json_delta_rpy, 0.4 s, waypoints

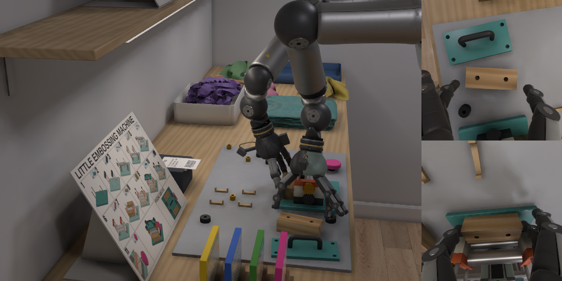R 460 4 56, -38 -1 -93, 1 -100 1, 102, tips 0 -61 145, 23 78 145, 0 59 147, -23 78 145. L 394 191 68, 8 33 -94, 97 -22 1, 118, tips 0 69 145, 23 -103 129, 0 -67 147, -23 -103 129. Base. Camera 337 1568 765, 19 -92 -35, -98 -21 -1

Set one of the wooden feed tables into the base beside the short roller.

{"right": {"position": {"x": 0.1, "y": -0.4, "z": -1.5}, "grip": 0.83, "thumb": {"thumb_x": 0.0, "thumb_y": -2.1, "thumb_z": -0.3}, "index": {"index_x": 0.0, "index_y": -0.4, "index_z": 0.2}, "middle": {"middle_x": 0.0, "middle_y": 1.5, "middle_z": 0.5}, "ring": {"ring_x": 0.0, "ring_y": 0.1, "ring_z": -0.1}}, "left": {"position": {"x": -1.1, "y": 0.0, "z": -20.0}, "rotation": {"roll": 0.0, "pitch": -0.4, "yaw": 1.0}, "thumb": {"thumb_x": 0.0, "thumb_y": -1.1, "thumb_z": 0.0}, "index": {"index_x": 0.0, "index_y": 0.6, "index_z": -0.2}, "middle": {"middle_x": 0.0, "middle_y": -0.1, "middle_z": 0.0}, "ring": {"ring_x": 0.0, "ring_y": -1.0, "ring_z": -0.1}}, "base": {"forward": 0.1, "left": 0.1, "turn_left": 0.0}}
